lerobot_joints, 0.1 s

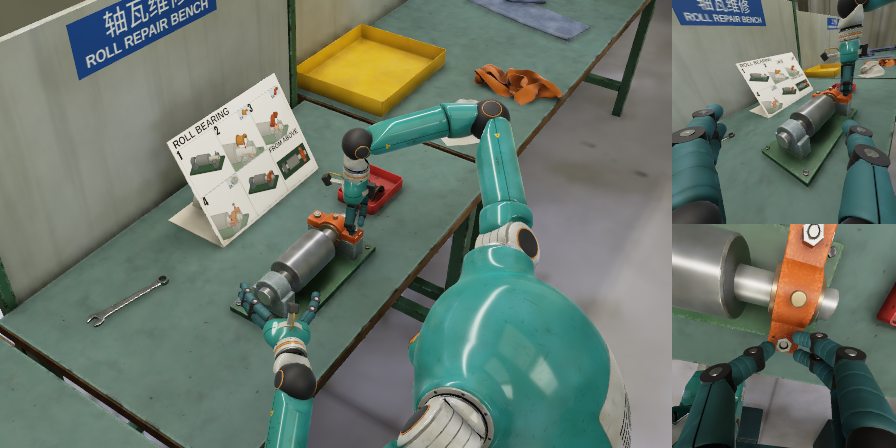R joints -21 117 50 111 -70 81 -57, 418 -377 114, 1 -1 -100, 4 -100 1, 19, tips 0 -18 145, 12 18 147, -12 18 147. L joints 56 50 -29 138 37 -37 104, 458 -25 195, 50 -87 -7, -85 -47 -23, 126, tips 0 75 145, 12 -74 147, -12 -74 147. Torso joints 391. Base. Camera 20 917 1258, 25 -72 -65, -94 -34 2
{"right_j1.pos": -21.3, "right_j2.pos": 117.0, "right_j3.pos": 49.6, "right_j4.pos": 111.2, "right_j5.pos": -70.1, "right_j6.pos": 81.5, "right_j7.pos": -57.1, "right_grip.pos": 15, "right_thumb_x.pos": 0.0, "right_thumb_y.pos": -18.4, "right_thumb_z.pos": 145.5, "right_index_x.pos": 11.5, "right_index_y.pos": 17.5, "right_index_z.pos": 147.0, "right_middle_x.pos": -11.5, "right_middle_y.pos": 17.5, "right_middle_z.pos": 146.7, "left_j1.pos": 56.2, "left_j2.pos": 49.9, "left_j3.pos": -29.4, "left_j4.pos": 138.1, "left_j5.pos": 37.1, "left_j6.pos": -36.8, "left_j7.pos": 104.4, "left_grip.pos": 100, "left_thumb_x.pos": 0.0, "left_thumb_y.pos": 75.1, "left_thumb_z.pos": 145.4, "left_index_x.pos": 11.5, "left_index_y.pos": -74.1, "left_index_z.pos": 146.5, "left_middle_x.pos": -11.5, "left_middle_y.pos": -74.1, "left_middle_z.pos": 146.5, "t1.pos": 391.3, "forward.pos": 0.0, "left.pos": 0.0, "turn_left.pos": 0.0}

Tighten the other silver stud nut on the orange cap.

{"right_j1.pos": -20.9, "right_j2.pos": 117.3, "right_j3.pos": 49.0, "right_j4.pos": 111.0, "right_j5.pos": -69.8, "right_j6.pos": 81.5, "right_j7.pos": -87.2, "right_grip.pos": 15, "right_thumb_x.pos": 0.0, "right_thumb_y.pos": -18.4, "right_thumb_z.pos": 145.5, "right_index_x.pos": 11.5, "right_index_y.pos": 17.7, "right_index_z.pos": 146.9, "right_middle_x.pos": -11.5, "right_middle_y.pos": 17.7, "right_middle_z.pos": 146.6, "left_j1.pos": 56.1, "left_j2.pos": 50.0, "left_j3.pos": -29.4, "left_j4.pos": 138.1, "left_j5.pos": 37.1, "left_j6.pos": -36.8, "left_j7.pos": 104.4, "left_grip.pos": 100, "left_thumb_x.pos": 0.0, "left_thumb_y.pos": 75.2, "left_thumb_z.pos": 145.4, "left_index_x.pos": 11.5, "left_index_y.pos": -74.1, "left_index_z.pos": 146.5, "left_middle_x.pos": -11.5, "left_middle_y.pos": -74.1, "left_middle_z.pos": 146.5, "t1.pos": 391.3, "forward.pos": 0.1, "left.pos": 0.1, "turn_left.pos": 0.0}
